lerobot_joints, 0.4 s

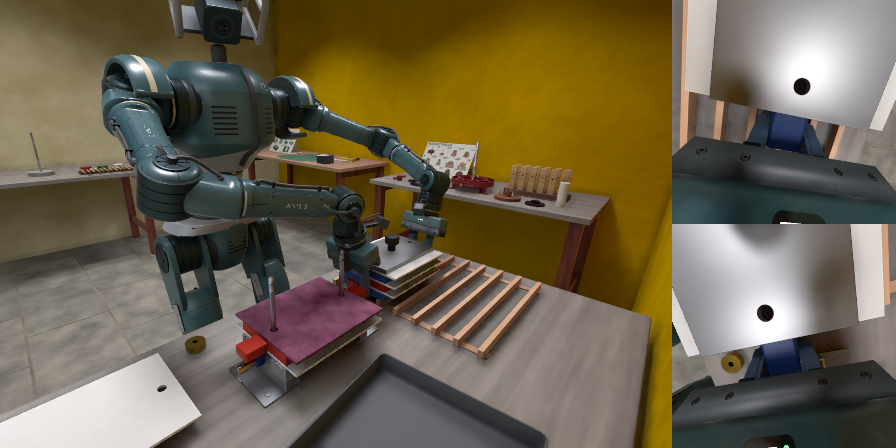R joints 66 16 -90 82 73 -67 -17, 459 23 42, 1 26 -97, 99 -11 -2, 32. L joints 61 50 -80 83 88 -69 -67, 485 258 42, -3 -26 -96, -99 11 0, 32. Torso joints 467. Base. Camera 828 -519 406, -59 74 -31, 78 63 2
{"right_j1.pos": 66.2, "right_j2.pos": 16.3, "right_j3.pos": -89.9, "right_j4.pos": 82.3, "right_j5.pos": 73.4, "right_j6.pos": -66.7, "right_j7.pos": -17.0, "right_grip.pos": 29, "left_j1.pos": 60.9, "left_j2.pos": 50.4, "left_j3.pos": -79.5, "left_j4.pos": 83.3, "left_j5.pos": 87.7, "left_j6.pos": -69.4, "left_j7.pos": -67.4, "left_grip.pos": 29, "t1.pos": 467.2, "forward.pos": 0.0, "left.pos": 0.0, "turn_left.pos": 0.0}

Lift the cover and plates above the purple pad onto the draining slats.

{"right_j1.pos": 66.0, "right_j2.pos": 16.1, "right_j3.pos": -89.8, "right_j4.pos": 82.0, "right_j5.pos": 73.2, "right_j6.pos": -66.6, "right_j7.pos": -17.2, "right_grip.pos": 0, "left_j1.pos": 60.5, "left_j2.pos": 50.2, "left_j3.pos": -79.5, "left_j4.pos": 82.9, "left_j5.pos": 87.3, "left_j6.pos": -68.7, "left_j7.pos": -67.0, "left_grip.pos": 0, "t1.pos": 467.2, "forward.pos": 0.0, "left.pos": 0.0, "turn_left.pos": 0.0}
